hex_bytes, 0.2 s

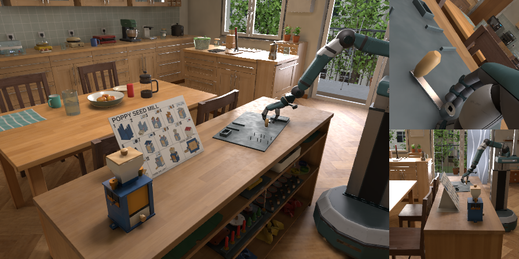R 464 647 1555, -12 99 8, -97 -13 19, 31, tips 15 21 125, 24 67 126, 7 67 126. Base. Camera 1474, 0 42 91, 100 -1 0

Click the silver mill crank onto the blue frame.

800800800800800800DFB7FE8178048007D88018007D8801800800800
